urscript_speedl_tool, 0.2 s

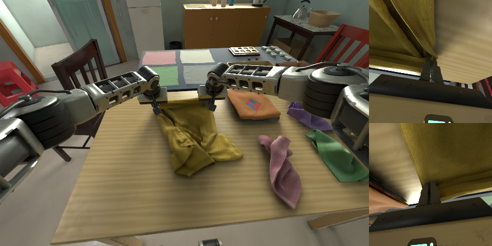R 108 431 546, -3 91 41, -100 0 -9, 4. L -128 432 524, -4 91 42, -100 0 -9, 5. Base. Head -6 46. Camera 1234, 0 72 70, 100 0 0

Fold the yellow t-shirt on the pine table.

speedl(in_tool([0.006, 0.000, 0.043, 0.00, -0.07, 0.02]), a=5) # right
rq_move(243) # right
speedl(in_tool([0.007, 0.002, 0.041, 0.02, -0.06, 0.00]), a=5) # left
rq_move(245) # left
set_base([0.000, 0.000, 0.00])
set_head([0.00, 0.00])
